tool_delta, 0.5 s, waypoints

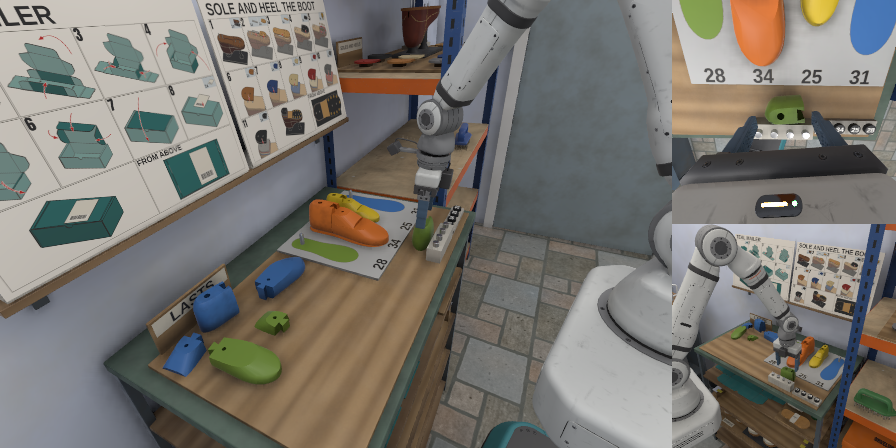R 178 408 711, -6 100 3, 39 0 92, 78. Base. Camera 501, -3 51 86, 100 7 0

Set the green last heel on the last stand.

R496500562500500500500 B500500500
